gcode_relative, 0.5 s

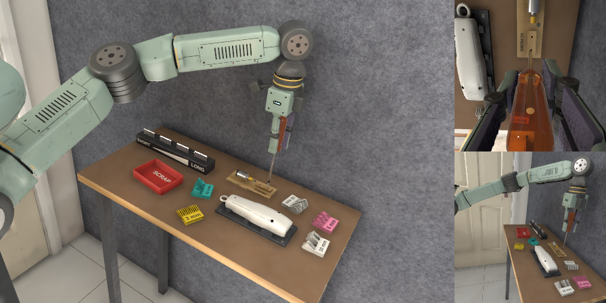R 630 -478 952, -1 -1 -100, 94 -33 0, 25. Camera -137 -468 1406, 83 12 -55, 20 -98 9

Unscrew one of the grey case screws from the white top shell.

G91 G1 X1.6 Y-0.7 Z-8.3 A0.0 B0.0 C0.0 S15.4
